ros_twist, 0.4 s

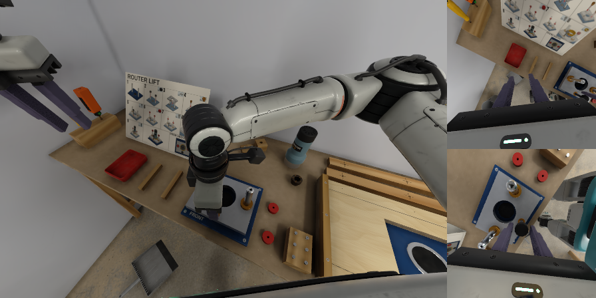R 315 -1 116, 0 0 -100, -99 14 0, 46. L 462 311 300, 20 2 -98, 9 -100 0, 40. Base. Head -6 47. Camera 149 -8 513, 68 -7 -73, -10 -99 0

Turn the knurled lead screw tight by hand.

right_twist: {linear: {x: 0.000, y: 0.000, z: 0.000}, angular: {x: 0.00, y: 0.00, z: 0.01}}
right_gripper: {position: 0.006}
left_twist: {linear: {x: 0.000, y: 0.000, z: 0.000}, angular: {x: 0.00, y: 0.00, z: 0.00}}
left_gripper: {position: 0.040}
cmd_vel: {linear: {x: 0.000, y: 0.000}, angular: {z: 0.000}}
head: {pan: 0.00, tilt: 0.00}
